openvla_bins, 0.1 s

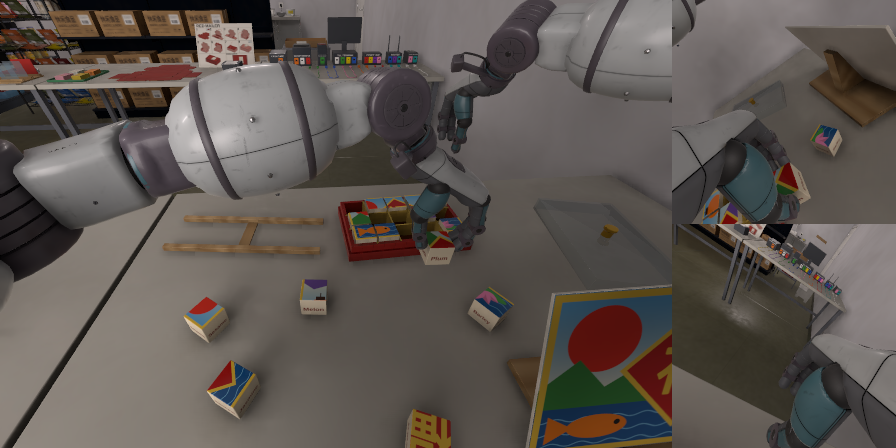R 286 -212 697, 0 77 63, -2 -63 77, 52, tips 21 21 153, 30 94 155, 6 94 155. L 181 27 488, -1 78 63, -100 3 -6, 40, tips 21 -27 153, 30 -87 155, 6 -88 154. Base. Camera 430, 0 -77 -63

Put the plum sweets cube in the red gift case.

128 128 128 128 128 128 113 128 128 128 128 128 128 128 128 128 124 122 133 128 108 115 54 128 128 128 128 128 128 128 128 128 128 128 128
